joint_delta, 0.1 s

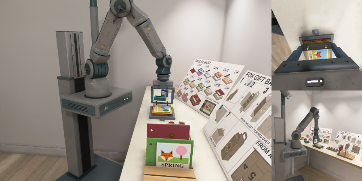R joints 18 31 46 128 -45 39 130, 422 124 52, 2 -8 -100, 92 39 -1, 99. Torso joints 480. Base. Camera 791 -773 370, -50 83 -26, 86 52 0

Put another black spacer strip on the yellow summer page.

R507502503501503494494490 B500500500
